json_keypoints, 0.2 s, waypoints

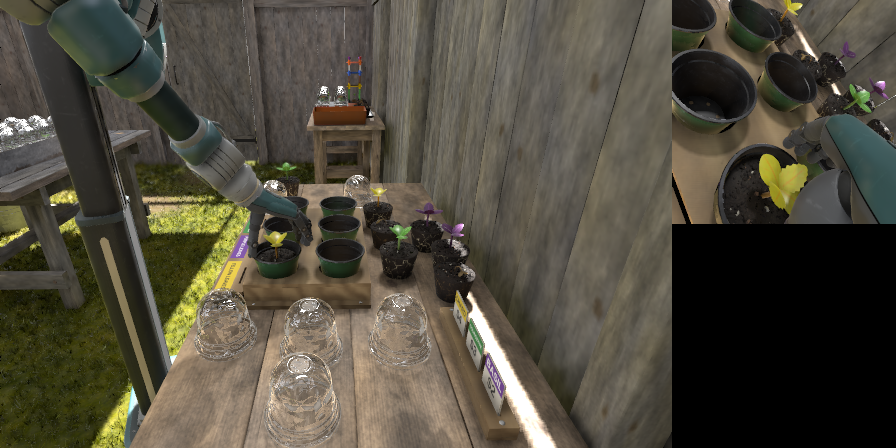R 268 -327 107, -1 2 -100, 97 26 0, 95, tips 15 -8 124, 21 101 125, 4 103 125, -13 101 122, -28 99 105. Base. Camera 153 -1007 470, 31 85 -43, 94 -34 -1
{"arm": {"points": [269.0, -330.2, 227.4, 213.0, -342.1, 107.4, 323.7, -312.9, 107.4], "thumb": [15.2, -7.5, 124.1], "index": [20.9, 101.4, 125.1], "middle": [3.9, 102.6, 124.9], "ring": [-12.6, 100.8, 121.7], "little": [-27.8, 99.4, 105.0]}, "base": [0.0, 0.0, 0.000]}

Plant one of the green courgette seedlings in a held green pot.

{"arm": {"points": [276.2, -331.1, 261.8, 220.6, -344.4, 141.4, 332.2, -312.8, 142.3], "thumb": [15.3, -9.7, 123.8], "index": [20.9, 103.6, 125.0], "middle": [3.8, 104.0, 125.4], "ring": [-12.6, 103.5, 121.7], "little": [-28.5, 103.0, 103.7]}, "base": [0.0, 0.0, -0.001]}
